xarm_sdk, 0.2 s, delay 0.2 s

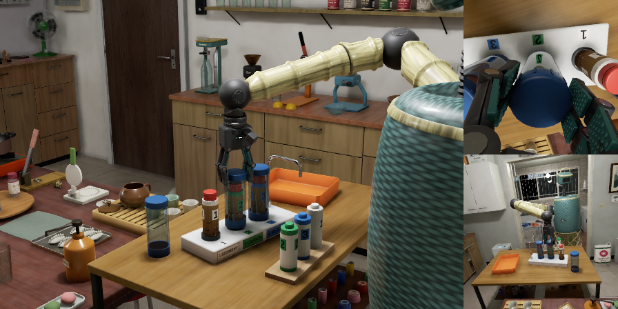R 724 -24 1086, 0 0 -100, 30 96 0, 60. Base. Camera -454 936 1616, 74 -60 -29, -63 -78 -1
arm.set_servo_cartesian([723.6, -23.5, 1085.9, 179.9, -0.2, 162.8])
arm.set_gripper_position(453)
base.move(0.0, 0.0, 0.0)

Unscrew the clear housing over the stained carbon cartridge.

arm.set_servo_cartesian([723.8, -25.6, 1087.8, 179.9, -0.2, 211.4])
arm.set_gripper_position(382)
